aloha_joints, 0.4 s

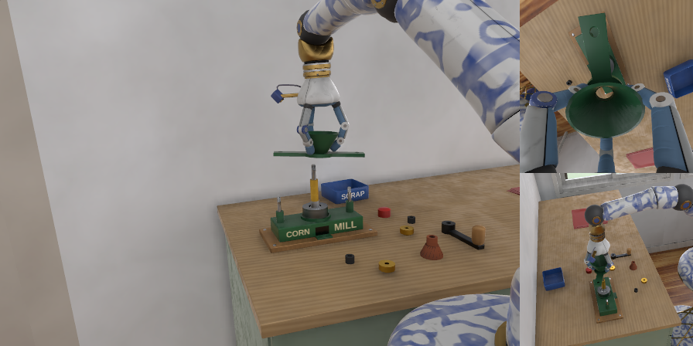R joints -16 40 -16 59 10 82 56, 623 73 211, 0 0 -100, 59 -81 0, 48, tips 0 -36 146, 27 16 146, -25 15 146. Torso joints 578. Base. Camera -213 364 369, 96 -17 -23, -19 -98 -8
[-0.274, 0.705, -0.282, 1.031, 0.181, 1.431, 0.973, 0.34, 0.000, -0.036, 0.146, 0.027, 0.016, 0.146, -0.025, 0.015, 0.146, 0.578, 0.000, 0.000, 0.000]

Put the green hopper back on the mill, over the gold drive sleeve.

[-0.325, 0.738, -0.305, 1.136, 0.215, 1.300, 0.973, 0.23, 0.000, -0.032, 0.144, 0.016, 0.012, 0.143, -0.014, 0.010, 0.143, 0.578, 0.000, 0.000, 0.000]
